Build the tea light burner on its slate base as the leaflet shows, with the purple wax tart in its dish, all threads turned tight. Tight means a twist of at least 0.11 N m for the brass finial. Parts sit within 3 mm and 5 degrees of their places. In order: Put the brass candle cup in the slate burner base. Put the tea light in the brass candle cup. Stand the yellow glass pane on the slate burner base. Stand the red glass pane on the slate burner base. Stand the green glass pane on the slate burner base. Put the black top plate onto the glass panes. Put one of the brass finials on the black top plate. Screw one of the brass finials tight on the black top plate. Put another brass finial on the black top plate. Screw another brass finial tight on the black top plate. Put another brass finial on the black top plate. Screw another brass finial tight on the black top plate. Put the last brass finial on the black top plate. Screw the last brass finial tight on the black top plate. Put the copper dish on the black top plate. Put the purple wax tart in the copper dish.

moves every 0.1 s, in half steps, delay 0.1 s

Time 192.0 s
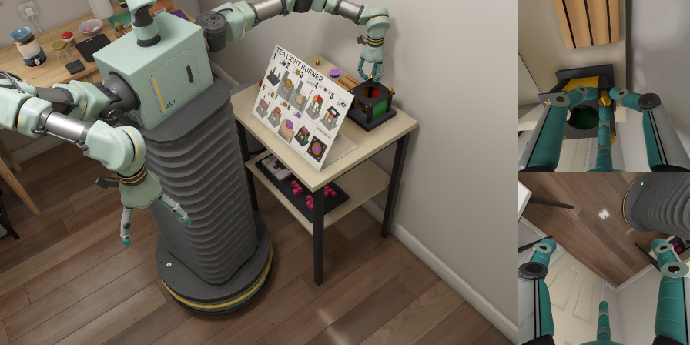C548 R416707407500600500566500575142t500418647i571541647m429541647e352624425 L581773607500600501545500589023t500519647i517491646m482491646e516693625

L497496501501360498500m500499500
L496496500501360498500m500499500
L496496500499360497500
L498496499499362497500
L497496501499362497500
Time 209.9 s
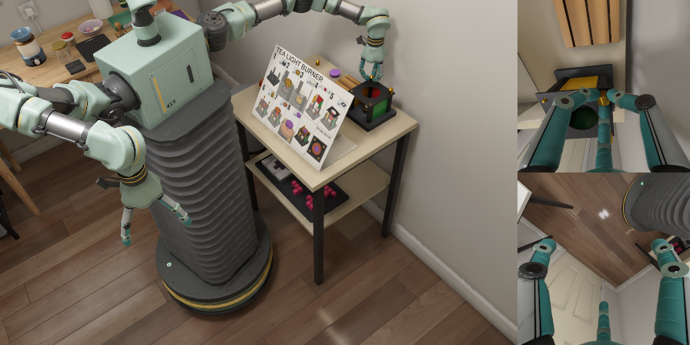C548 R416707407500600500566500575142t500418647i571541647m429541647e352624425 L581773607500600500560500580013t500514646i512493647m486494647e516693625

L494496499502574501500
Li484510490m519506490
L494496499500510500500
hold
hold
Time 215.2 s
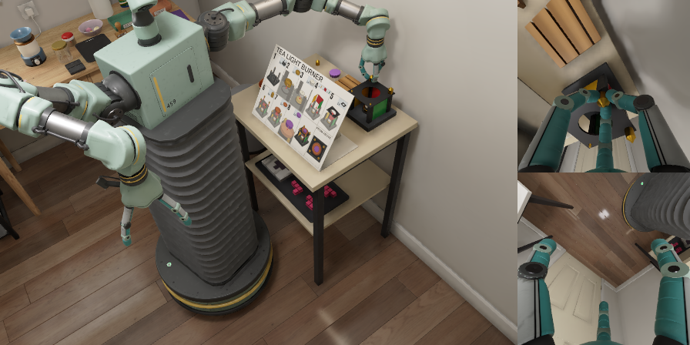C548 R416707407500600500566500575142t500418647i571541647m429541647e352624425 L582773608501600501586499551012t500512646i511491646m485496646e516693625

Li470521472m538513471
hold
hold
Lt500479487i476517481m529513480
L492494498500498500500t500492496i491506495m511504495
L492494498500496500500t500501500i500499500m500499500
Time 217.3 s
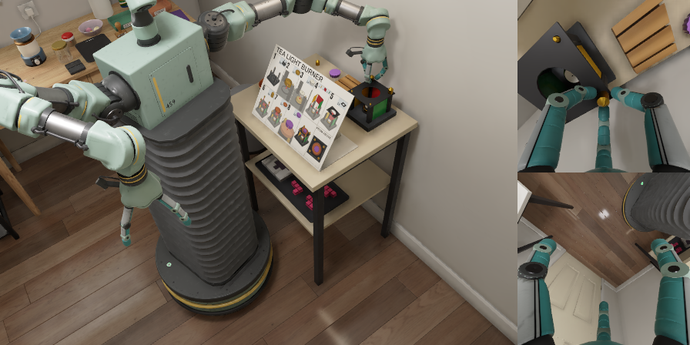C548 R416707407500600500566500575142t500418647i571541647m429541647e352624425 L581773607500600500450499587026t500521646i518489646m482490647e516694625

Lt500496500i496502500m505502500
hold
Lt500496500i496503500m505503500
Lt500496500i496503500m501500499
Lt500496500i496503500m500500499
Lt500496500i500500499
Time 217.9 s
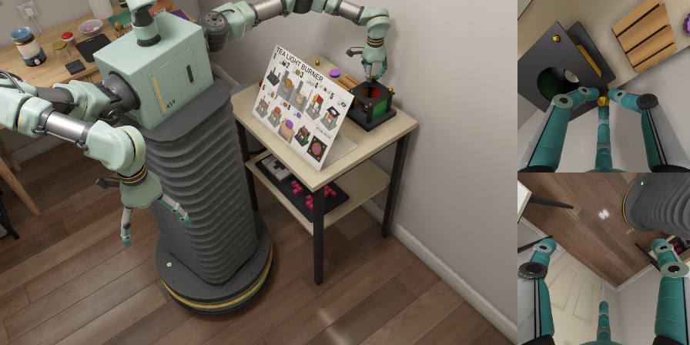C548 R416707407500600500566500575142t500418647i571541647m429541647e352624425 L581773607500600500450500587017t500516646i514492647m485491647e516694625

Lt500495498i492504496m510506496
Lt500485491i479512486m524514486
Lt500476483i468519474m533519474
Lt500480488i473516480m528516480
L497494501501508498500t500482490i476514483m526514483
L497494501501524498500
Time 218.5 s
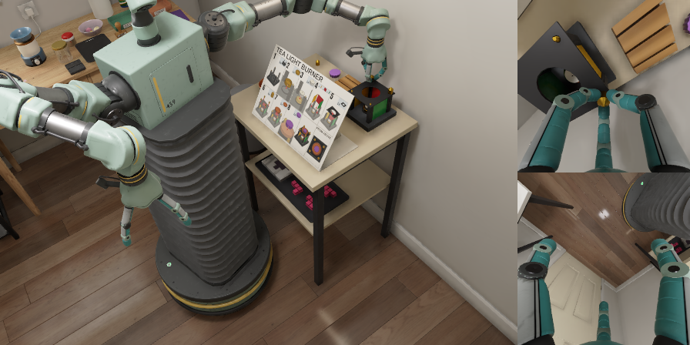C548 R416707407500600500566500575142t500418647i571541647m429541647e352624425 L581773607500600500450499587012t500513645i512493646m486493646e516694625

L497494501500538500500
L497494501500544500500t500479487i473516479m529515479
L497496501500538500500t500477485i471518476m533516475
L497496501500528500500t500474482i469521472m536516471
L498494499500516500500t500475483
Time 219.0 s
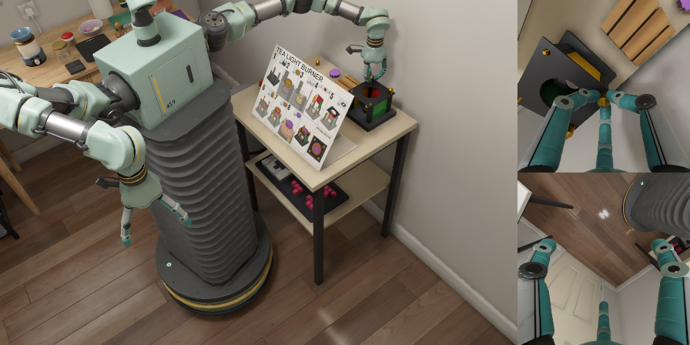C548 R416707407500600500566500575142t500418647i571541647m429541647e352624425 L581773607500600501473499596012t500513645i510491646m485495646e516694625

Li470522473
L498494499m537514472
hold
Li471522473m538513471
hold
L498494499500504500500
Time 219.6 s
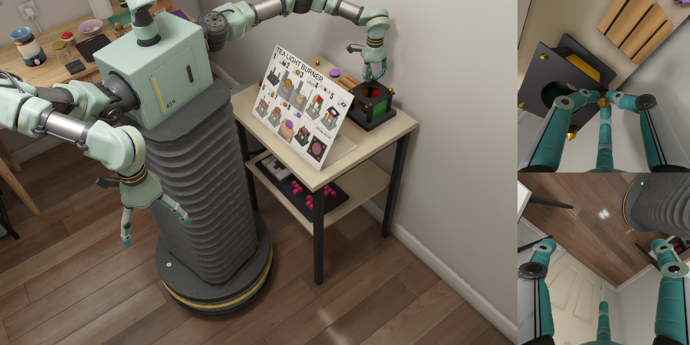C548 R416707407500600500566500575142t500418647i571541647m429541647e352624425 L581773607500600500478499597012t500513645i510491646m485495646e516694625

L498494499500520500500
L498494499500538500500
L498494499500548500500t499475484i471523473m538512472
L498494499500550500500
L498494499500540500500t499475484m539511472
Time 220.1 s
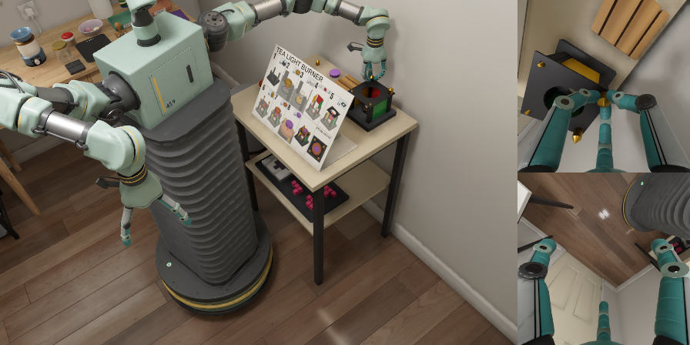C548 R416707407500600500566500575142t500418647i571541647m429541647e352624425 L581773607500600500490499599012t500513645i510492646m485495646e516694625

L498494499500526500500
L498494499500514500500
Lt499475484i472524473m540510471
hold
hold
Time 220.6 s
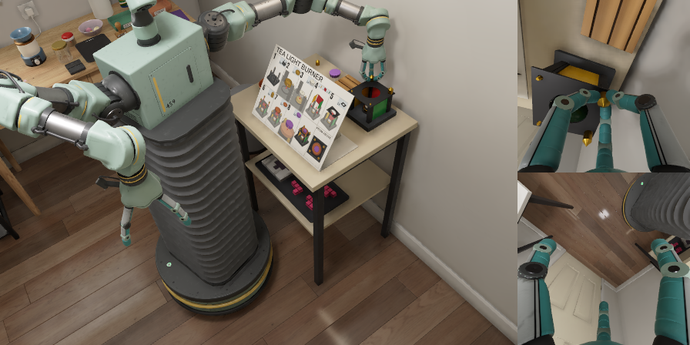C548 R416707407500600500566500575142t500418647i571541647m429541647e352624425 L581773607500600500512500599012t500512645i510491646m485495646e516694625

L497494498501506498500
L497494498501512498500t499475484i472525473m540509471
L497494498500514500500t499475484i473526473
L498494499500514500500t499475484m541508471
L498494499500512500500t499475484
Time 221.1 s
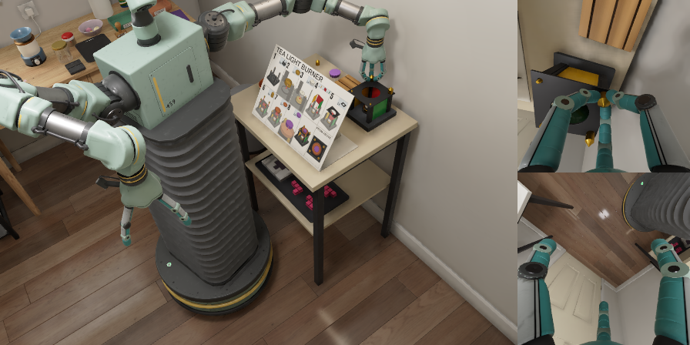C548 R416707407500600500566500575142t500418647i571541647m429541647e352624425 L581773607500600501517499599012t500513645i510492646m485495646e515694625

Lt499475484
Lt499475484
Lt499475484
Lt498475483m541508470
Lt498475483i473527472
Lt498476484
L497494498t498476484m541508470
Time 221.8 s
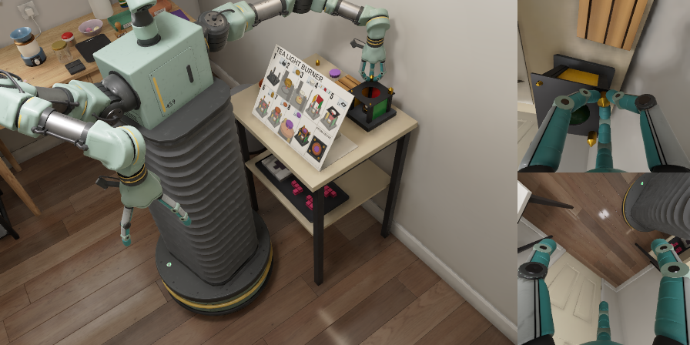C548 R416707407500600500566500575142t500418647i571541647m429541647e352624425 L581773607500600501521499598012t500513645i510492646m485494646e516694625

Lt498475484m541507470
Lt498475484
Lt499487493i484513489m524504488
Lt500501500i499500500m500501500
Lt500501500i501500500m499499500
Lt500502500i502499500m499498500
L498496499t500502499i503499499m498497499
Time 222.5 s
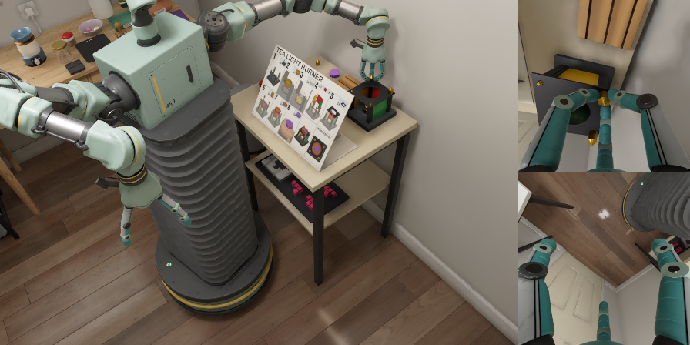C548 R416707407500600500566500575142t500418647i571541647m429541647e352624425 L581773607500600501521499598017t500516646i512490646m483494647e516694625

Lt500502499
Lm499499500
hold
L496484500i502500500
L496464500t500502501i503500501m501499500
L483438493
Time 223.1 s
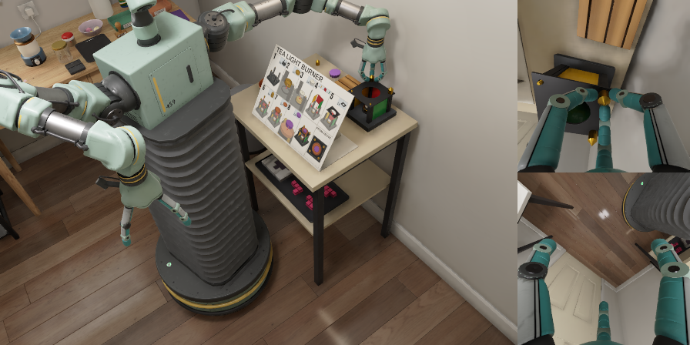C548 R416707407500600500566500575142t500418647i571541647m429541647e352624425 L581773607500600501521499598022t500518645i515490645m481491646e516694625

L461420480t500502501i502500501m500499500
L447418471m500499500
L444428472
L457448479
L475470488499500502500
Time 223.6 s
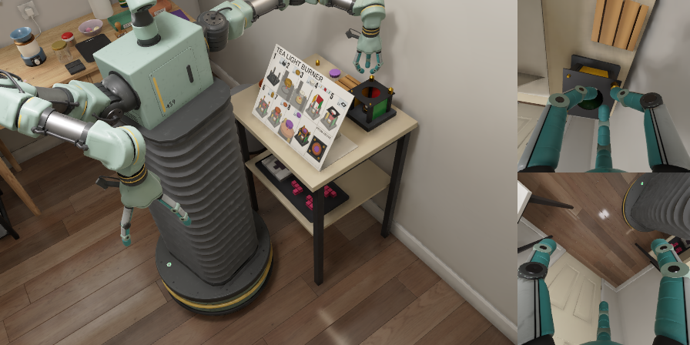C548 R416707407500600500566500575142t500418647i571541647m429541647e352624425 L575759603501600501522499598025t500520646i517490647m482490646e510689632

hold
L497494498
hold
hold
B500500501
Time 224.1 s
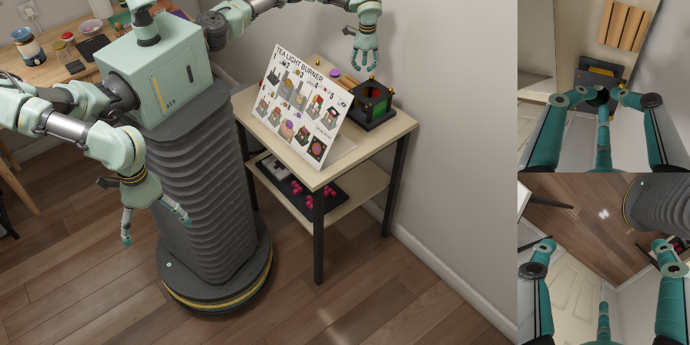C548 R416707407500600500566500575142t500418647i571541647m429541647e352624425 L572756602500600500521500598025t500520646i517490647m482490646e509688633

B501499508
B504497521
B507496536
B510494550
B512493561
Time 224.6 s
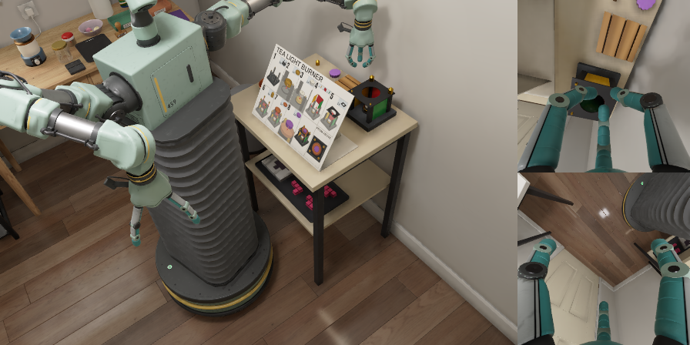C548 R424707407500600500561500579142t500418647i571541647m429541647e359624421 L568755610500600500516500599025t500520646i517490647m482490646e504688638

B513492569
B514492573
B514492573
B514492570
B512493564
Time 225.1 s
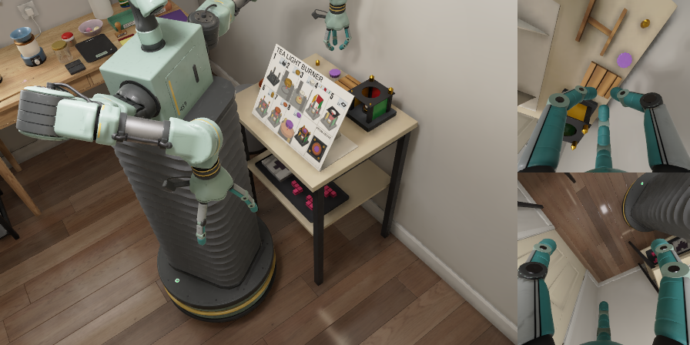C548 R458707409500600500540500592142t500418647i571541647m429541647e392624407 L548756642500600500491500600025t500520646i517490647m482490646e478688653

B510494555
B508495543
B506496528
B503498513
hold
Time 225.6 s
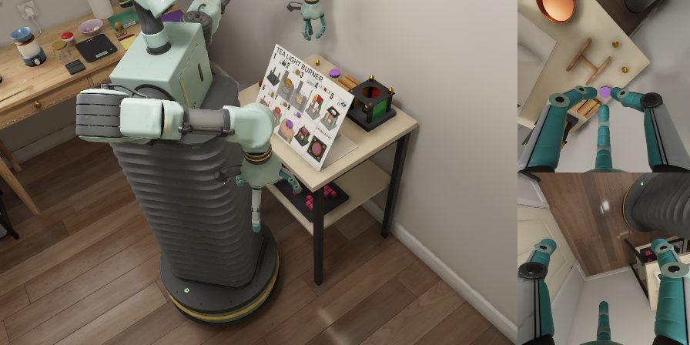C548 R483707416500600500522500597142t500418647i571541647m429541647e418624402 L528756662500600500473500596025t500520646i517490647m482490646e458688660

hold
hold
hold
hold
L506518513500492500500t500503500i503499500m498499500
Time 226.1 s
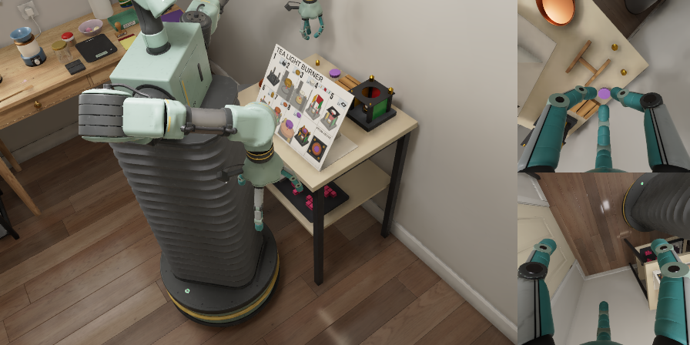C548 R483707417500600500522500598142t500418647i571541647m429541647e418624402 L527756662500600500472500596025t500520646i517490647m482490646e457688660

L512542528500482500500
L523578549500468500500i502499500
L531602563500460500500
L533618569502456499500
L529620564502460499500
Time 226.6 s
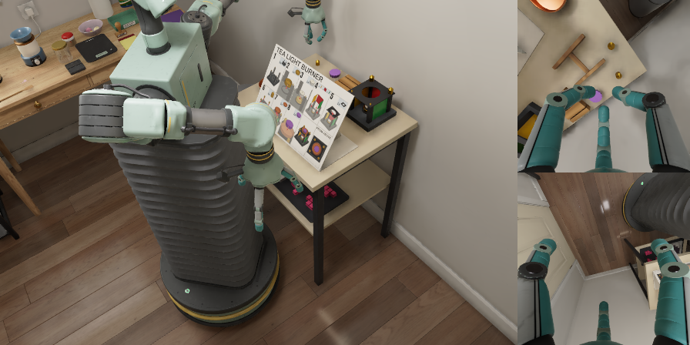C548 R483707417500600500522500598142t500418647i571541647m429541647e418624402 L530764667499600500462500592030t500523646i520489647m480489646e464691658

L521606546503470498500
L509582527
L502548511502492496500
L498520504
hold
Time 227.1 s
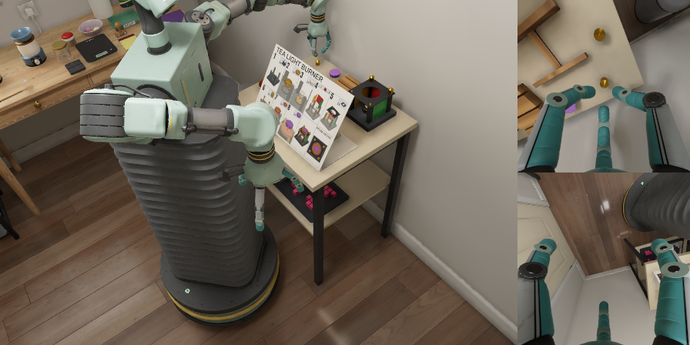C548 R484707417500600500522500598142t500418647i571541647m429541647e418624402 L535786678499600500442500582030t500523646i520489647m480489646e476703650

L499498498500500500500
hold
hold
hold
hold
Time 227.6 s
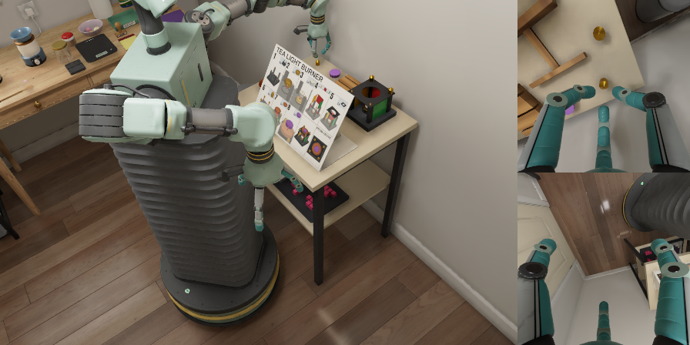C548 R483707417500600500522500598142t500418647i571541647m429541647e418624402 L536788678500600500441500581030t500523646i520489647m480489646e476703649

hold
L495512499
L495530499
L496546498
L497550499
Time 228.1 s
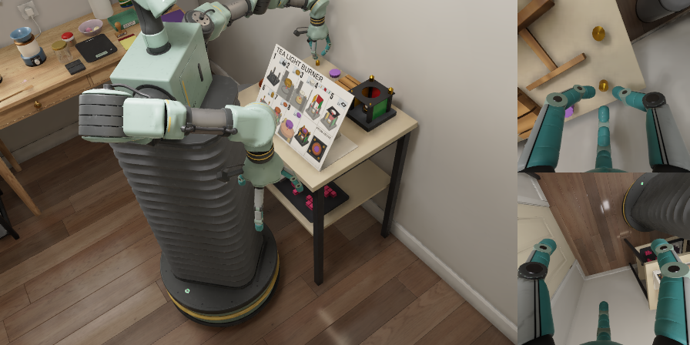C548 R483707417500600500522500598142t500418647i571541647m429541647e418624402 L535790678500600500441500581030t500523646i520489647m480489646e477705649

L499544498
L496538498
L496522498
L496510498
hold
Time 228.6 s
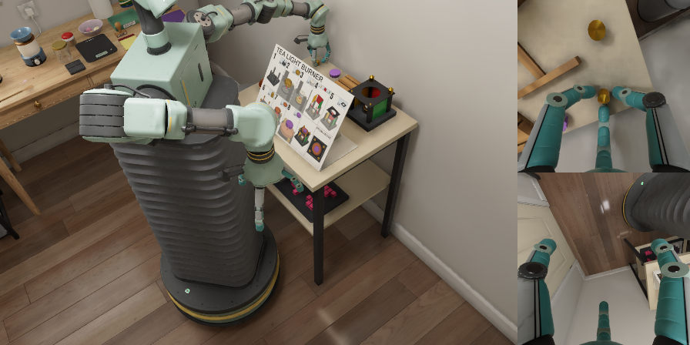C548 R483707417500600500522500598142t500418647i571541647m429541647e418624402 L535800678500600500442500581030t500523646i520489647m480489646e481712644

hold
hold
Lt500497500i496502500m504502500
Lt500496500
Lt500496500i496502500m504502500
Lt500496500i495503500m504502500
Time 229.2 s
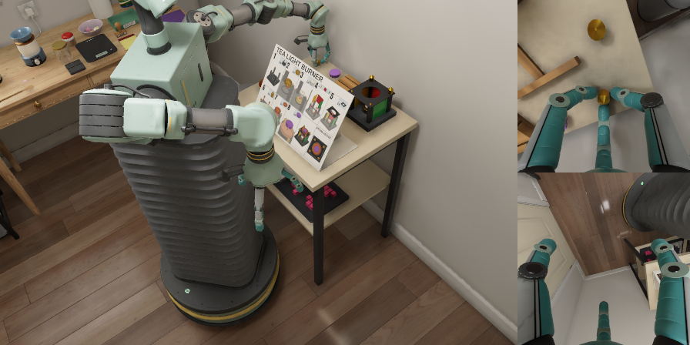C548 R483707417500600500522500598142t500418647i571541647m429541647e418624402 L535800678500600500441500581023t500520646i517490647m483490647e481712644

Lt500496500m504502500
Lt500496500i495503500m504502500
Li499500500m501500500
Lt500496498i493504496m506504496
Lt500492496i487508492m513507493
Lt500488494i483510489m517510490
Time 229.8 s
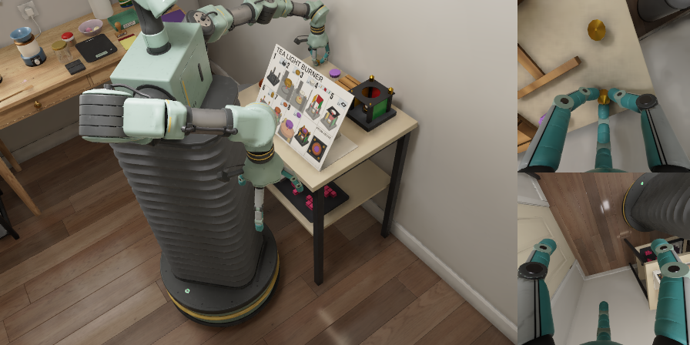C548 R483707417500600500522500598142t500418647i571541647m429541647e418624402 L535800678500600500441500581017t500516647i514492648m486492647e481712644

L498492497m516509491
L499472494i484509491
L502450487500498500500
L509436457500492500500
L519432423500486500500
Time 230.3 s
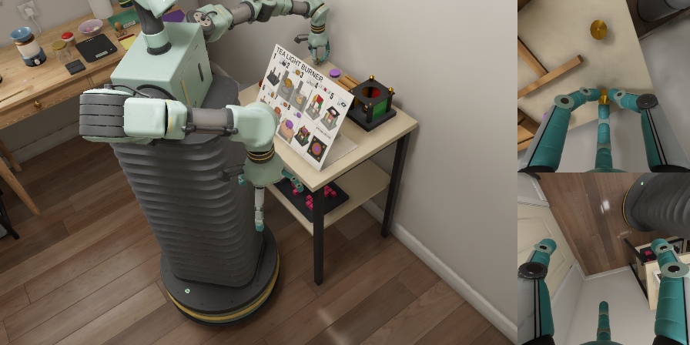C548 R483707417500600500522500598142t500418647i571541647m429541647e418624402 L536799678500600500441500581014t500515646i512493646m487493646e479709646

L528438392500480500500
L532442380500478500500
L534446374500476500500
L535448373500476500500
L535448373499476498500
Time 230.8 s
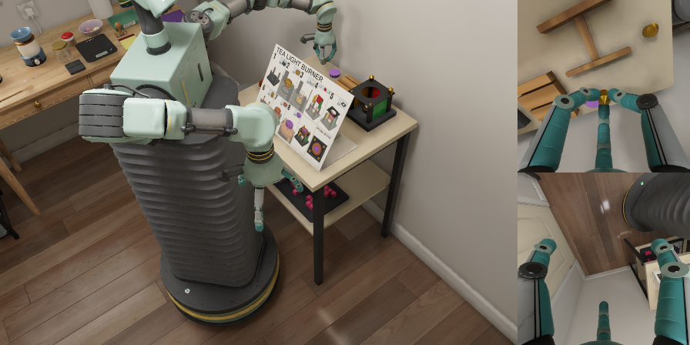C548 R483707417500600500522500598142t500418647i571541647m429541647e418624402 L542785658500600500431500573014t500515646i512493646m487493646e476701650

L535448373499478498500
L534448374500478500500
L535448373500476500500e549492465
L535448373500476500500e555490460
L535448373500476500500e561488454
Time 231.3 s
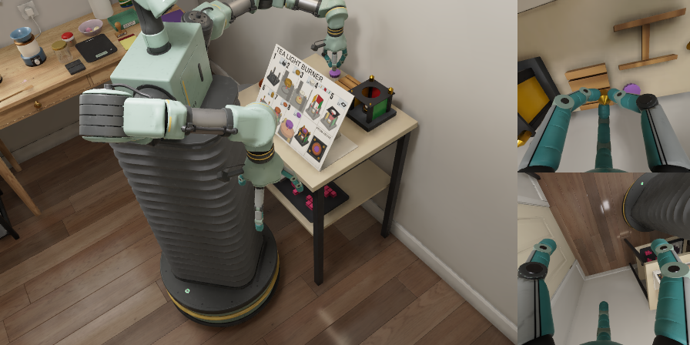C548 R483707417500600500522500598142t500418647i571541647m429541647e418624402 L549775632500600500420500560014t500515646i512493646m487493646e482699646

L534448374498478501500
L534450374498478501500
L535458376500478500500
L533472381500478500500
L524498408500484500500
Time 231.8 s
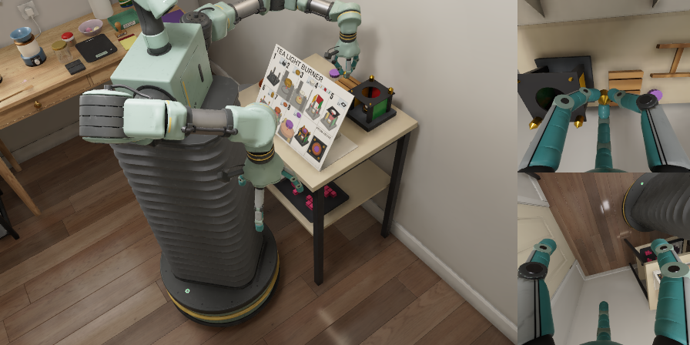C548 R483707417500600500522500598142t500418647i571541647m429541647e418624402 L557766606500600500411500546014t500515646i512493646m487493646e494697636

L515518440500488500500
L506522471
L500512488499498498500
hold
Lt500488493i486509491m515508491
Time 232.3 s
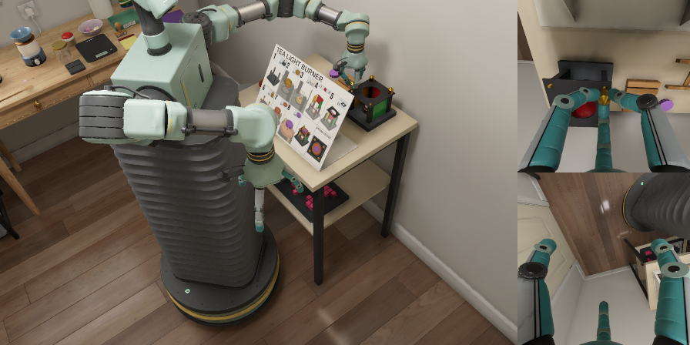C548 R483707416500600500522500598142t500418647i571541647m429541647e418624402 L561768593500600500408500538014t500515646i512493646m487493646e501699629

L498498501
hold
hold
hold
hold
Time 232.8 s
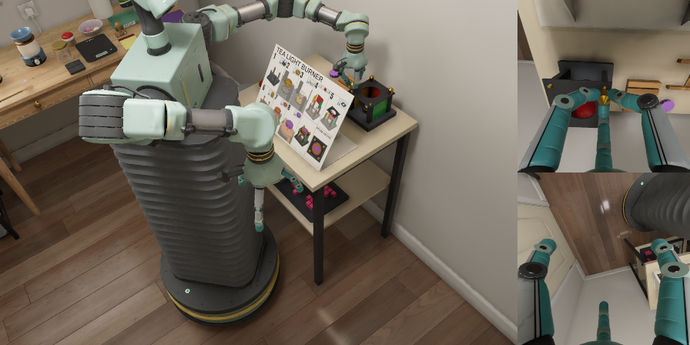C548 R483707416500600500522500598142t500418647i571541647m429541647e418624402 L561768593500600500408500539013t500515645i512493646m487493646e500699629

hold
hold
hold
L497496502
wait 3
L498508501
L497520502
L496524500
